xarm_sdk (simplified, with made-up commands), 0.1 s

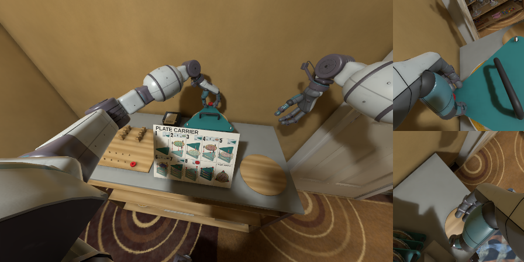R 748 -171 291, -34 63 -70, 30 -63 -71, 44, tips 22 26 153, 30 90 154, 6 90 154. L 808 213 222, 0 -1 -100, -51 86 0, 36, tips 21 -30 153, 30 -85 155, 6 -87 155. Base. Head 22 46. Camera 120 30 707, 65 26 -72, 37 -93 0
right.set_servo_cartesian([747.7, -170.9, 290.8, -134.5, 1.5, 27.2])
right.set_gripper_position(314)
right.move_thumb(21.7, 25.6, 153.0)
right.move_index(30.3, 89.8, 154.5)
right.move_middle(5.8, 90.2, 154.2)
left.set_servo_cartesian([808.3, 213.1, 222.4, -179.7, -0.2, -149.1])
left.set_gripper_position(255)
left.move_thumb(20.8, -30.2, 153.1)
left.move_index(30.2, -85.4, 154.6)
left.move_middle(6.0, -87.2, 154.5)
base.move(0.0, 0.0, 0.0)
head.move(22.0, 45.7)

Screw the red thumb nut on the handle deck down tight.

right.set_servo_cartesian([748.4, -170.8, 289.8, -134.5, 1.5, 27.2])
right.move_thumb(21.5, 25.7, 153.0)
right.move_index(30.3, 89.7, 154.5)
right.move_middle(5.9, 91.1, 154.2)
left.set_servo_cartesian([819.1, 205.6, 222.3, -179.8, -0.4, -149.1])
left.set_gripper_position(243)
left.move_thumb(20.3, -31.0, 152.7)
left.move_index(30.2, -85.7, 154.7)
left.move_middle(6.2, -83.3, 154.1)
base.move(0.0, 0.1, 0.0)
